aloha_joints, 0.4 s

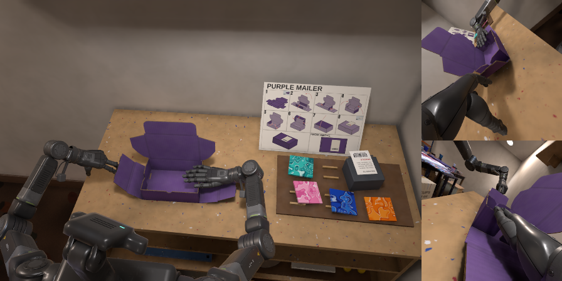R joints 50 23 -30 52 102 -86 -81, 534 -129 3, -10 48 -87, 5 88 48, 27, tips 49 106 73, 27 144 97, 4 153 102, -18 145 97, -42 125 80. L joints 51 47 -33 83 88 -80 -63, 533 284 81, 18 0 -98, -20 98 -3, 96, tips 15 12 123, 23 -105 125, 6 -106 125, -10 -40 66, -21 -39 60. Torso joints 275. Base. Camera -199 -300 1241, 62 11 -77, 12 -99 -5
[0.891, 0.825, -0.571, 1.451, 1.542, -1.402, -1.097, 1.00, 0.015, 0.012, 0.123, 0.023, -0.105, 0.125, 0.006, -0.106, 0.125, -0.010, -0.040, 0.066, -0.021, -0.039, 0.060, 0.870, 0.396, -0.519, 0.907, 1.783, -1.509, -1.416, 0.28, 0.049, 0.106, 0.073, 0.027, 0.144, 0.097, 0.004, 0.153, 0.102, -0.018, 0.145, 0.097, -0.042, 0.125, 0.080, 0.275, 0.000, 0.000, 0.000]

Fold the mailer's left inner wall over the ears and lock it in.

[0.886, 0.747, -0.572, 1.439, 1.602, -1.358, -1.122, 0.72, 0.015, -0.004, 0.124, 0.024, -0.086, 0.126, 0.006, -0.088, 0.126, -0.010, -0.040, 0.065, -0.021, -0.039, 0.060, 0.860, 0.403, -0.531, 0.925, 1.763, -1.500, -1.401, 0.30, 0.050, 0.104, 0.077, 0.027, 0.144, 0.097, 0.004, 0.153, 0.102, -0.018, 0.145, 0.097, -0.040, 0.123, 0.085, 0.274, 0.000, 0.000, 0.000]
